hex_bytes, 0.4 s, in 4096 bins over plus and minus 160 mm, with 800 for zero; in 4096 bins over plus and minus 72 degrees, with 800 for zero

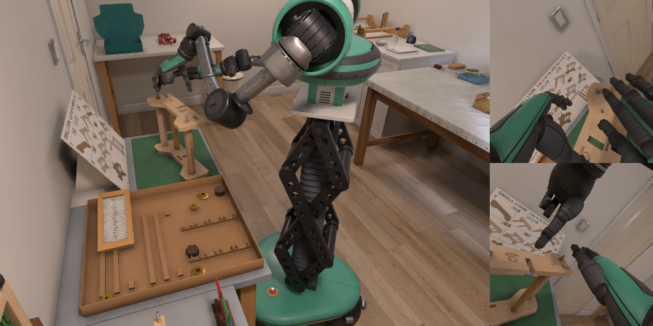R -191 489 1286, -47 88 6, -88 -47 10, 29, tips 56 104 74, 27 143 97, 5 153 102, -18 145 98, -39 121 88. L -259 443 1192, -2 100 3, 100 2 -4, 96, tips 15 11 123, 24 -104 125, 6 -104 125, -10 -40 66, -21 -38 60. Base. Camera 750, 0 54 84, 100 0 0

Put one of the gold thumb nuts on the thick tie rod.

800800800800800800B208008008008008008008008008008008008008008008004DA67176D87A8247D226C80677D8187FF84480A80083A7FF8008007F47FF7FC7F0800800800
